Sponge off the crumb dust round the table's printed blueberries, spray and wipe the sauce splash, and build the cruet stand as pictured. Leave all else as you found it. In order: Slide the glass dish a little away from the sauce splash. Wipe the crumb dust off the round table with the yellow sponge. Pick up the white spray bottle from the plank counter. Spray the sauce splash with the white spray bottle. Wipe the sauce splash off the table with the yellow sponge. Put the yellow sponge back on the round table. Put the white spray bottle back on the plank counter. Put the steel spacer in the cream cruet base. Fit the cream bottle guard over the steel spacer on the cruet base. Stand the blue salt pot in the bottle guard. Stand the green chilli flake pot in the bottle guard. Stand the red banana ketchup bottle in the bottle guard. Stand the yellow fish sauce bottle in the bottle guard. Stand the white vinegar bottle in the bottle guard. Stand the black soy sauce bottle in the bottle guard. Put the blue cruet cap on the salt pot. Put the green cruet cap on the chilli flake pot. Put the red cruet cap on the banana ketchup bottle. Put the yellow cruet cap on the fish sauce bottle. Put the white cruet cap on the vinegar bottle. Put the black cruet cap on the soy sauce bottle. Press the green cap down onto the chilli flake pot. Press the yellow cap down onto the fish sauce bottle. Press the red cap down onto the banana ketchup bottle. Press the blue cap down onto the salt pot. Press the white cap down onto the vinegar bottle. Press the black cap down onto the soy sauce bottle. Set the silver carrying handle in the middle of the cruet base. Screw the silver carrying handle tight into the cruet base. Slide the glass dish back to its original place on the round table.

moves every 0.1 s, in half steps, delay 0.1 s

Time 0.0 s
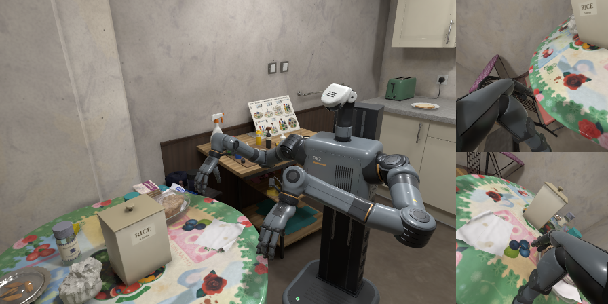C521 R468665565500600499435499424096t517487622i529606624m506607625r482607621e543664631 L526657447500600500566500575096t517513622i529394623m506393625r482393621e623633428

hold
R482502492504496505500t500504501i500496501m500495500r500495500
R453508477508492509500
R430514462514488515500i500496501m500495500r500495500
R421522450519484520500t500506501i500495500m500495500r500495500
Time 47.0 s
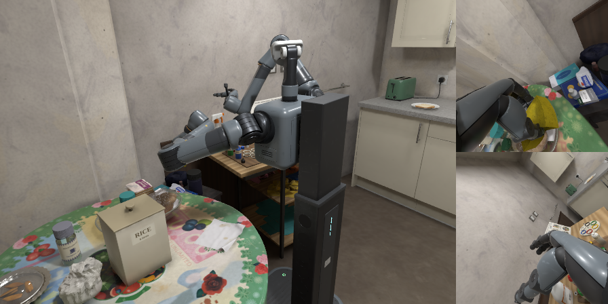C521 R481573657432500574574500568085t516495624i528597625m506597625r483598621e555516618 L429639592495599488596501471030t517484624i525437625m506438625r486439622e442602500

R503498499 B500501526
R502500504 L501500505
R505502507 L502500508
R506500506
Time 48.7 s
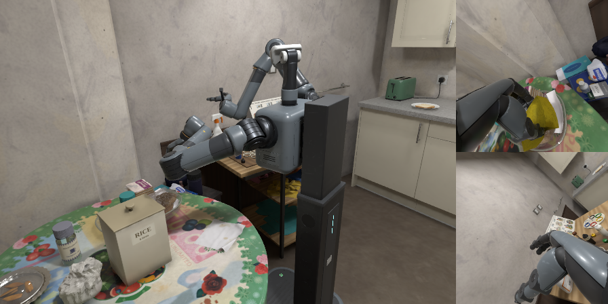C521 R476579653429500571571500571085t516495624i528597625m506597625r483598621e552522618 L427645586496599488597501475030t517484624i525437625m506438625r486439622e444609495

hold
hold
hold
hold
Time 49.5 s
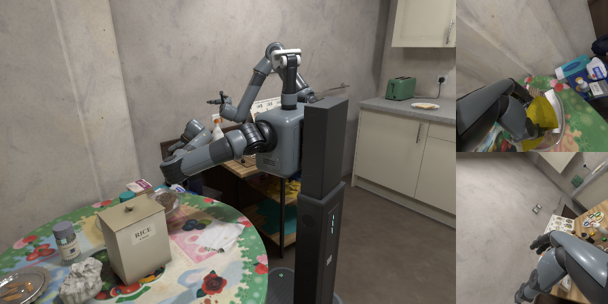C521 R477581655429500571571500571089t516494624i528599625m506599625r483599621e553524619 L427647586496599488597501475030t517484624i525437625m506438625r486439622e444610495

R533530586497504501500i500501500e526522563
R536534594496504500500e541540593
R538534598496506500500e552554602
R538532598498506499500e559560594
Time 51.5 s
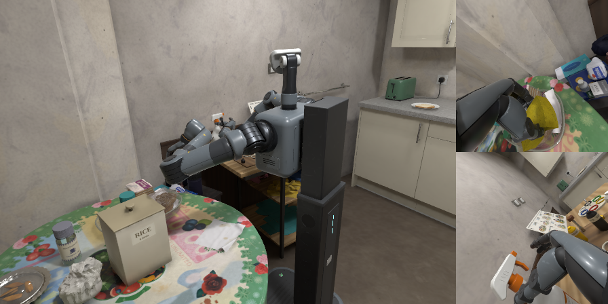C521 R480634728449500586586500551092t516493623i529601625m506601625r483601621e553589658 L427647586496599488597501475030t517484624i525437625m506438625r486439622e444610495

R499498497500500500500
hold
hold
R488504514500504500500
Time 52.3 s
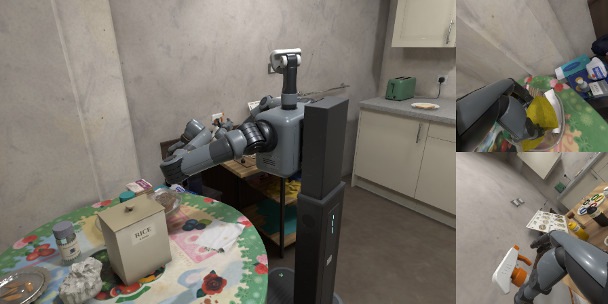C521 R475635734452500588588500548092t516493623i529601625m506601625r483601621e546596653 L427647586496599488597501475030t517484624i525437625m506438625r486439622e444610495

R477500533
R478498534
R479498532
R487498518
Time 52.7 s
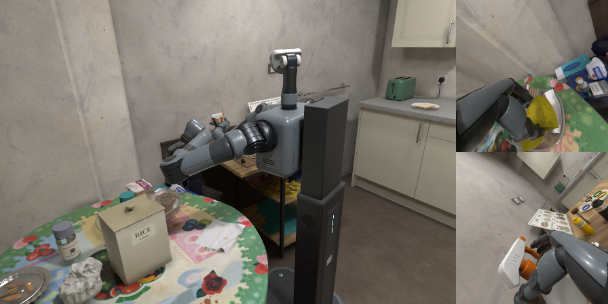C521 R470635742453500588588500547092t516493623i529601625m506601625r483601621e539606646 L427647586496599488597501475030t517484624i525437625m506438625r486439622e444610495

R495500504
hold
hold
Rt500503500i500498500m500498500r500497500
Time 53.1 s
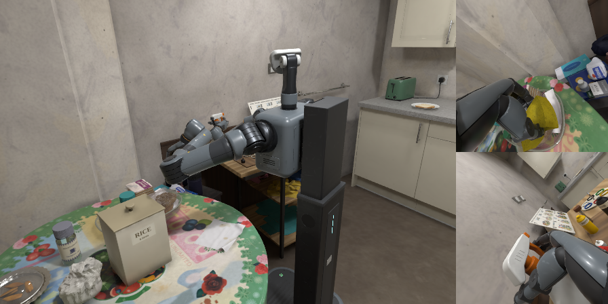C521 R469635742453501588588500547092t516493623i529601625m506601625r483601621e539608645 L427647586496599488597501475030t517484624i525437625m506438625r486439622e444610495

Rt500506500i500495500m500496500r500495500
Rm500496500
R500498500t500504500i500496500m500496500r500495500
Rt500505500i500496500m500495500r500495500
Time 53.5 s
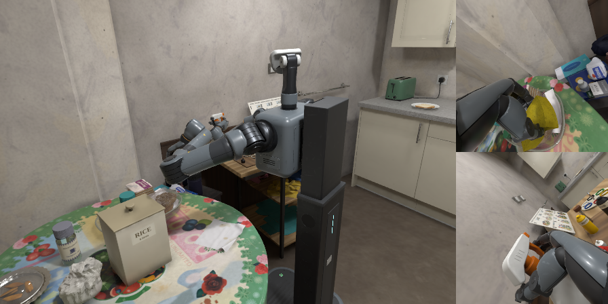C521 R469635742453501588588500547081t517499624i528596625m506597625r483596621e539608645 L427647586496599488597501475030t517484624i525437625m506438625r486439622e444610495

Rt500505500i500496500r500495500
Rt500505500i500496500m500495500r500495500
Rt500505500i500496500m500495500r500495500
Rt500505500i500496500m500495500r500495500
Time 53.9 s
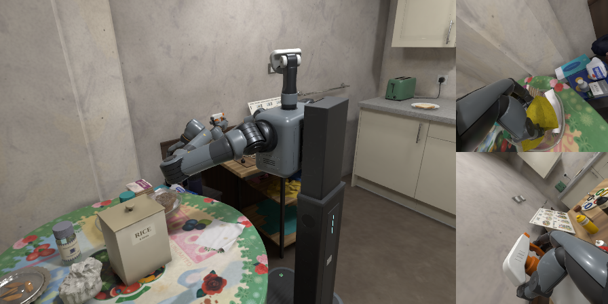C521 R469635742453501588588500547070t517504624i528591625m506591625r484590621e539608645 L427647586496599488597501475030t517484624i525437625m506438625r486439622e444610495

Rt500505500i500496500m500495500r500495500
Rt500504500i500496500m500495500r500495500
Rt500504500i500496500m500495500r500495500
Rt500504500i500501500m500495500r500495500
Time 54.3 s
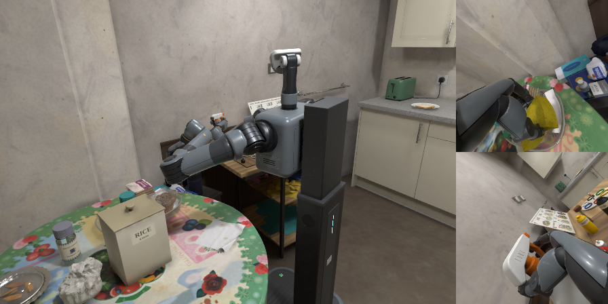C521 R469635743453501588588500547059t517510624i527586625m506585625r484584621e539608645 L427647586496599488597501475030t517484624i525437625m506438625r486439622e444610495

Rt500504500m500495500r500495500
Rt500504500m500495500r500495500
Rt500504500m500495500r500495500
Rt500504500i500501500m500495500r500495500
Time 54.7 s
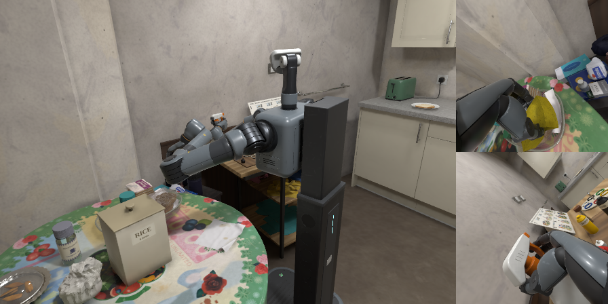C521 R469635742453501588588500547053t517514624i527588625m506579625r485578621e539608645 L427647586496599488597501475030t517484624i525437625m506438625r486439622e444610495

Rt500504500m500494500r500495500
Rt500503500m500494500r500495500
Rt500503500i500501500m500499500r500495500
Rt500503500r500495500
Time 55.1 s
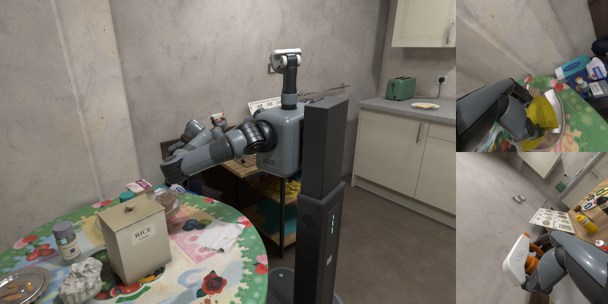C521 R469635743453501588588500547047t517518624i527589625m506574625r485572621e539608645 L427647586496599488597501475030t517484624i525437625m506438625r486439622e444610495

Rt500504500r500495500
Ri500501500r500495500
Rt500501500i500499500m500498499r499508500
Rt500504499i500497500m500496499
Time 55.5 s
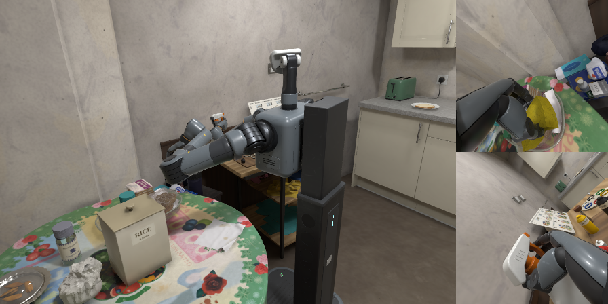C521 R469635743453501588588500547046t517520624i527589625m506576625r486568621e539608645 L427647586496599488597501475030t517484624i525437625m506438625r486439622e444610495

Rt500508498i500495500m500495499
Rt501509498i500495500
Rt501509499i500495500m500494499r500499500
Rm500494499r500499500
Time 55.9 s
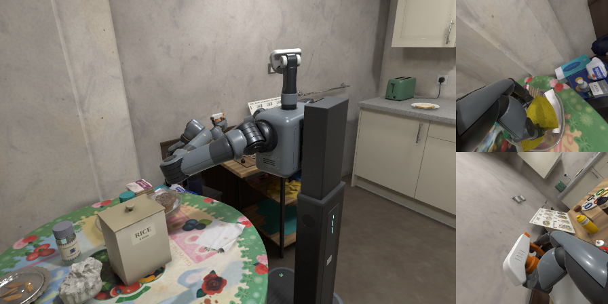C521 R469635742453501588588500547040t517523623i527586625m506574625r485576621e539608645 L427647586496599488597501475030t517484624i525437625m506438625r486439622e444610495

R498498499t500508499i500496500m500494499
Ri500496500r500499500
Rt500508498i500496500m500495499r500498500
R499496497
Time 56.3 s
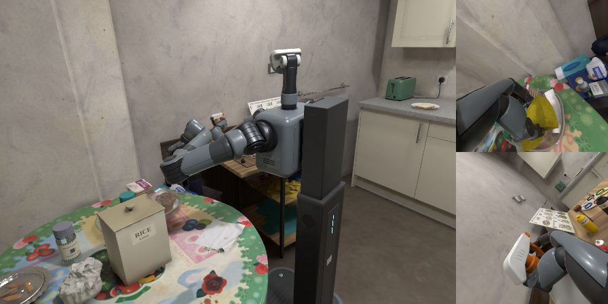C521 R469635742453501588588500547038t517524623i527585625m506572624r485575621e538608644 L427647586496599488597501475030t517484624i525437625m506438625r486439622e444610495

hold
R498496499
hold
hold
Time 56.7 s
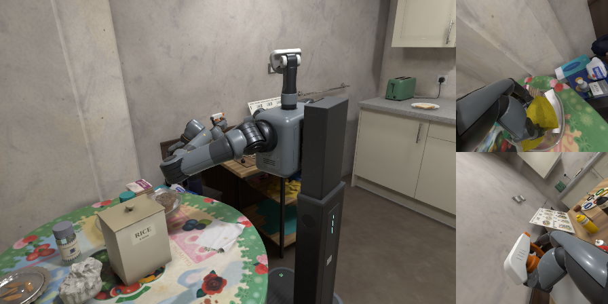C521 R469635742453501588588500547037t517525622i527584625m506572624r485574621e538608644 L427647587496599488597501475030t517484624i525437625m506438625r486439622e444610495

R501496498
hold
hold
hold
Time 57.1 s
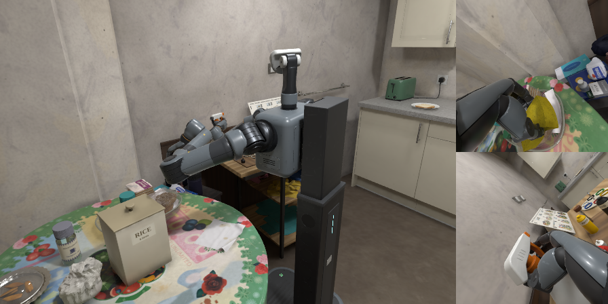C521 R469635742453501588588500547036t516525622i527584625m506572624r485574621e538608645 L427647587496599488597501475030t517484624i525437625m506438625r486439622e444610495

hold
hold
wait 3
R500480500 L487474495504504505500
R501458498t502507499i500496500m500495499 L473448491509510512500
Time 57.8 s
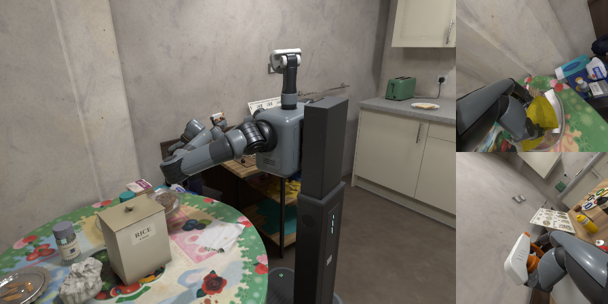C521 R469635742453501588588500547036t516525622i527584625m506572624r485574621e539606645 L427646587496599488597501475030t517484624i525437625m506438625r486439622e444609494

R503434499 L464428491513514517500
R503418499 L461418487515514518500
R503398499t504507500i500498500e517422526 L460416486515514518500
R502388497e520418521 L461424487513514517500e507478476
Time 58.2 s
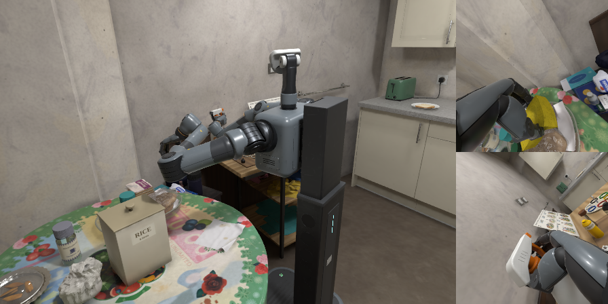C521 R469619742453500588588500547036t515525622i527583625m506572624r485573621e542593651 L417629585481598500592517466030t517484624i525437625m506438625r486439622e444602486

R501388487500498500500e526418519 L469440489511512513500e509468464
R502404473500494500500e536422518 L477456491508508509500e506464473
R506436453500482500500e556424523 L490474494
R508478433498468499500
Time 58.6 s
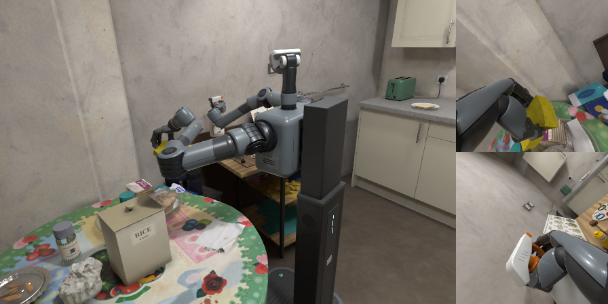C521 R468600738450500586586500550036t516525623i527583625m506572624r485573621e551576656 L411619584475597506589526461030t517484624i525437625m506438625r486439622e446597481

R509504420498462499500
R509512413497460501500
R508516410497460501500
R506516409498460499500
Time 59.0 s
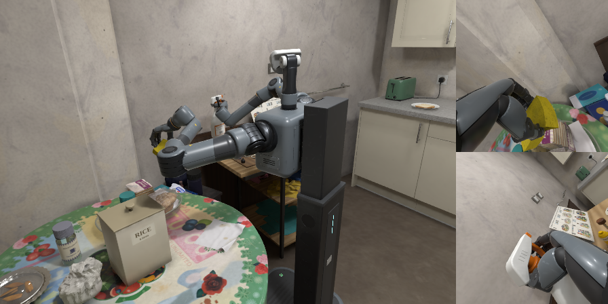C521 R470602719426500567567500574036t516525623i527583625m506572624r485573621e566567660 L411619584475597506589526461030t517484624i525437625m506438625r486439622e446597481

R506518409498462499500t504507499
R505516408498460499500
R505516411498460499500e555506509
R505516411498460499500
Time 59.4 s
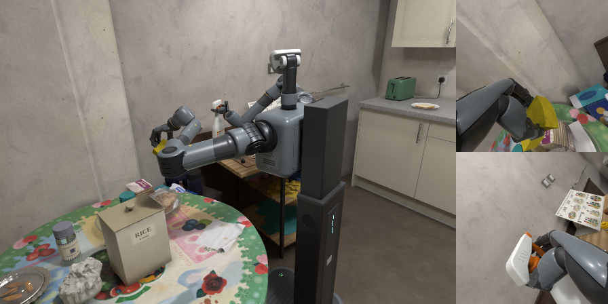C521 R470606699410501543543500590036t517525623i527583625m506572624r485573621e578566662 L411619584475597507589526461030t517484624i525437625m506438625r486439622e445597481

R505518411498460499500
R504518410498460499500
R504518410498460499500e544518504
R503516411498460499500
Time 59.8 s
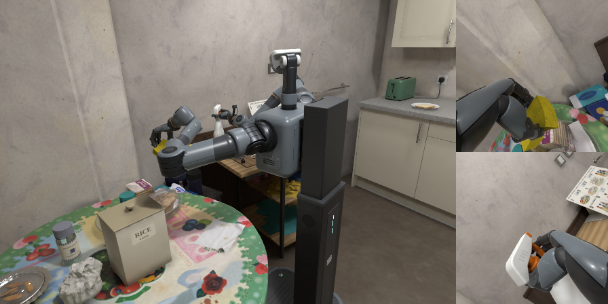C521 R471609681402501519519500598036t517525623i527583625m506572624r485573621e586568662 L411619584475597507589526461030t517484624i525437625m506438625r486439622e446597481

R504518412499460497500
R504516417501462498500
R504514429498468499500
R501510445498474499500
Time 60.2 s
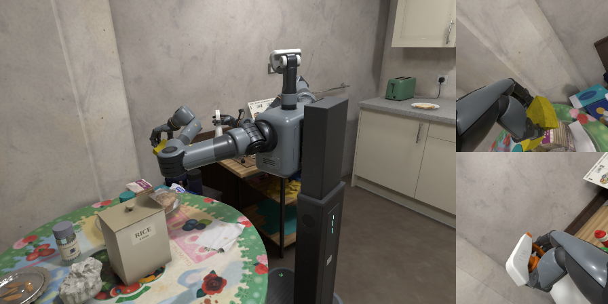C521 R471613663400501492492499600036t517525623i527583625m506572624r485573621e591570663 L411619584475597507589526461030t517484624i525437625m506438625r486439622e446597481

R501504470
R501500491
hold
R500498500499498497500
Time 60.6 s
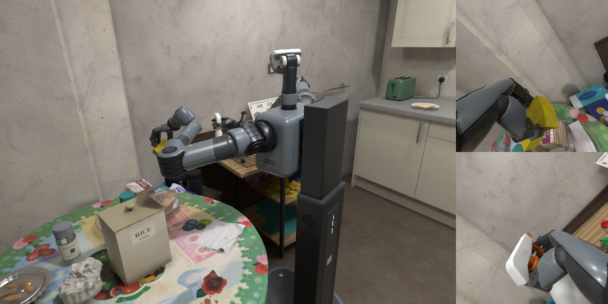C521 R471614657401501484484500599036t517525623i527583625m506572624r485573621e591570663 L411619584475597507589526461030t517484624i525437625m506438625r486439622e446597481

hold
hold
hold
R501496498
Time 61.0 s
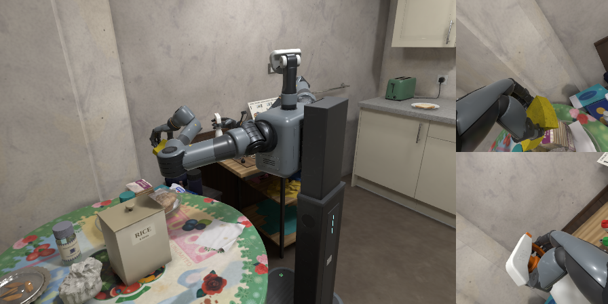C521 R471614657401502483483500599036t517525623i527583625m506572624r485573621e592570663 L411619584475597507589526461030t517484624i525437625m506438625r486439622e446597481

R502496497
R502494497 L502498497
hold
hold
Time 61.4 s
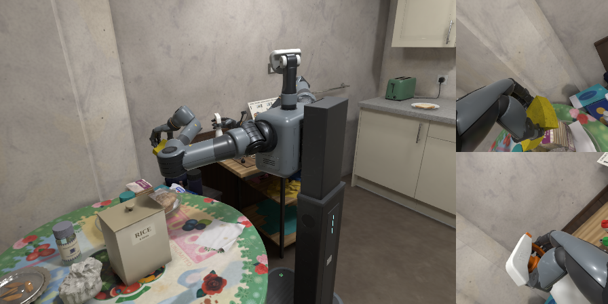C521 R471614657401502483483500599036t517525623i527583625m506572624r485573621e592570663 L411619584475597507589526461030t517484624i525437625m506438625r486439622e446597480

hold
hold
hold
B495500507
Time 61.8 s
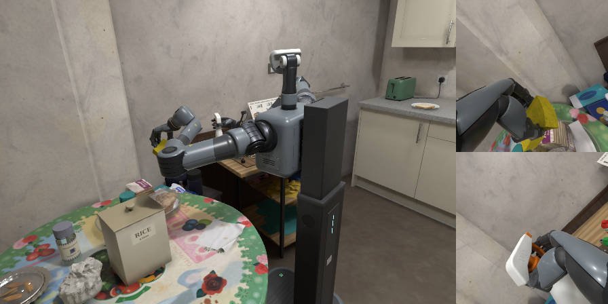C521 R471614657401502483483500599036t517525623i527583625m506572624r485573621e592570663 L411619584475597507589526461030t517484624i525437625m506438625r486439622e446597480

B487500518
R503494495 B477499533
R504490489 L504494489 B469499546
B461498557
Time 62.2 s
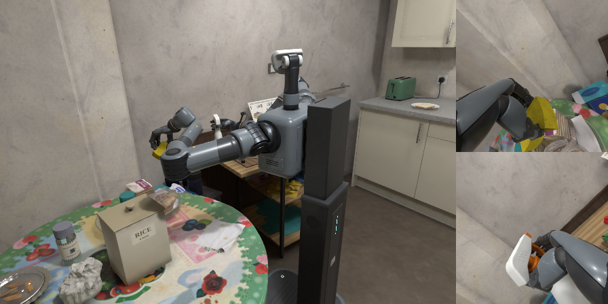C521 R468614647403502477477500597036t517525623i527583625m506572624r485573621e588570659 L413619570475597504591525467030t517484624i525437625m506438625r486439622e457596465

R502492492 L503496490 B455497565
R502496497 B450497571
R504496498 B446496574
B445496576
